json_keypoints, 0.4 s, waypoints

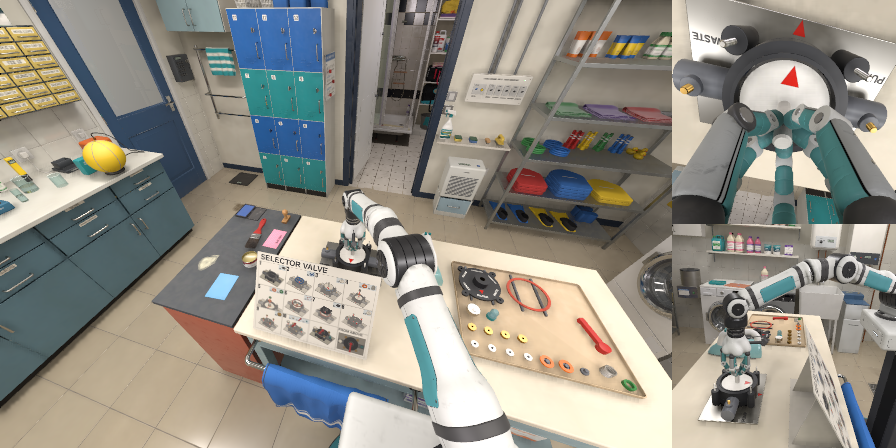R 717 320 114, 2 -4 -100, 65 76 -1, 11, tips 0 -14 146, 12 -4 146, 8 10 146, -8 11 146, -14 -5 147. Base. Head 15 41. Camera 25 211 860, 72 19 -66, 26 -97 0
{"arm": {"points": [714.4, 324.4, 234.0, 706.8, 308.4, 114.3, 727.1, 332.1, 113.9], "thumb": [0.0, -14.0, 146.0], "index": [12.2, -4.2, 145.8], "middle": [7.6, 10.4, 146.2], "ring": [-8.1, 11.3, 146.2], "little": [-13.9, -4.7, 146.7]}, "base": [0.0, 0.0, 0.000], "head": [0.263, 0.722]}

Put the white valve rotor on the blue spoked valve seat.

{"arm": {"points": [714.2, 324.9, 230.5, 708.2, 310.6, 110.7, 725.6, 330.9, 110.4], "thumb": [0.0, -14.1, 146.0], "little": [-14.0, -4.7, 146.7]}, "base": [0.0, -0.1, 0.000]}
